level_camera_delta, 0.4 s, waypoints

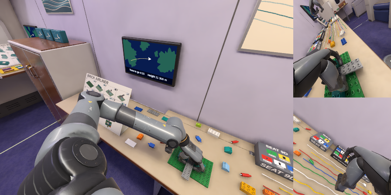R 650 414 30, 0 100 0, 57 0 82, 26, tips 17 17 107, 27 75 108, 6 44 75, -13 41 67. L 204 590 278, -1 100 -5, -91 1 42, 18, tips 16 -22 107, 26 -68 108, 6 -45 64, -14 -43 57. Base. Head 45 35. Camera 1397, 0 57 82, 100 0 0

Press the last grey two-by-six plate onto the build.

R500500501500500500499t499499500i500501500m500500499r500500500 L487469535500489500508t501505500i500494500m500501508r500502507 B500500500
